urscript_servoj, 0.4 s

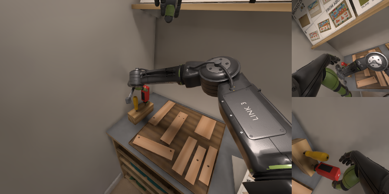R joints 105 14 -120 71 56 -51 22, 699 -121 236, 41 -58 -70, 77 63 -7, 66, tips 14 7 124, 21 87 126, 4 87 125, -12 88 122, -28 89 109. L joints 144 -8 -84 50 111 -91 39, 394 -141 622, 0 0 -100, -89 46 0, 96, tips 15 12 123, 21 -106 124, 4 -106 125, -13 -107 122, -28 -104 102. Torso joints 453. Base. Head -13 38. Camera 108 -20 635, 77 -17 -61, -22 -98 0
servoj([1.8276, 0.2417, -2.0986, 1.2314, 0.9790, -0.8890, 0.3867]) # right
rq_move(81) # right
set_thumb([0.014, 0.007, 0.124]) # right
set_index([0.021, 0.087, 0.126]) # right
set_middle([0.004, 0.087, 0.125]) # right
set_ring([-0.012, 0.088, 0.122]) # right
set_little([-0.028, 0.089, 0.109]) # right
servoj([2.5116, -0.1341, -1.4575, 0.8765, 1.9371, -1.5897, 0.6881]) # left
rq_move(0) # left
set_thumb([0.015, 0.012, 0.123]) # left
set_index([0.021, -0.106, 0.124]) # left
set_middle([0.004, -0.106, 0.125]) # left
set_ring([-0.013, -0.107, 0.122]) # left
set_little([-0.028, -0.104, 0.102]) # left
set_torso([0.453])
set_base([0.000, 0.000, 0.0000])
set_head([-0.2222, 0.6586])

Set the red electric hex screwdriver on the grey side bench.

servoj([1.7400, 0.2624, -2.1133, 1.1728, 0.8935, -0.8080, 0.4004]) # right
rq_move(80) # right
set_thumb([0.015, 0.006, 0.124]) # right
set_middle([0.004, 0.088, 0.125]) # right
set_ring([-0.012, 0.089, 0.122]) # right
set_base([0.000, 0.000, 0.0001])
